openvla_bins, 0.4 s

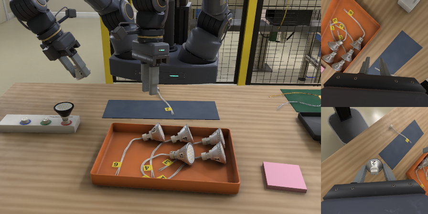R -236 -102 914, 45 72 53, 73 4 -68, 48. L -28 -48 810, -2 95 31, -52 -28 81, 27. Camera 450, 0 -88 -48

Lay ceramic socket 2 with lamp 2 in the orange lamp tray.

158 108 146 163 175 120 89 132 111 156 138 72 108 63
